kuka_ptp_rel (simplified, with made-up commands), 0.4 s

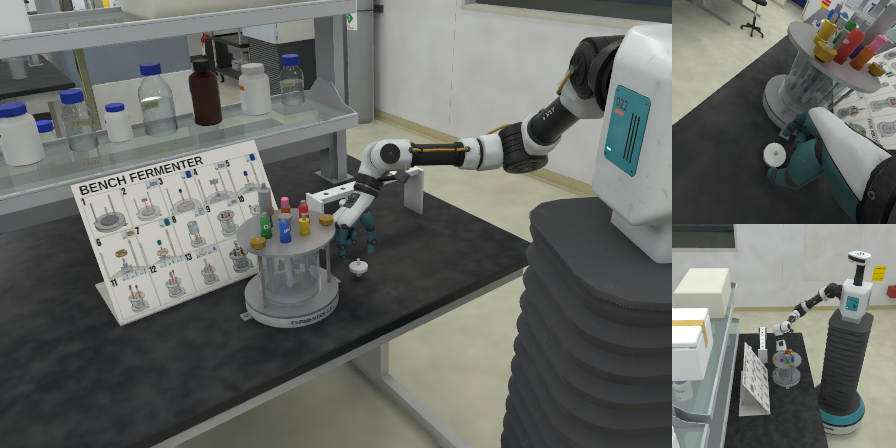R joints -1 47 98 74 -66 -25, 412 -374 55, -10 18 -98, 86 51 0, 37, tips 15 11 124, 15 83 125, 6 43 74, -10 40 66, -22 39 60. Torso joints 448. Base. Camera 517 725 710, -5 -88 -46, -100 7 -4

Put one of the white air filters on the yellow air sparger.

PTP_REL {A1 0.74, A2 -3.21, A3 -3.31, A4 -1.81, A5 0.04, A6 -3.21}
GRIP(37.4)
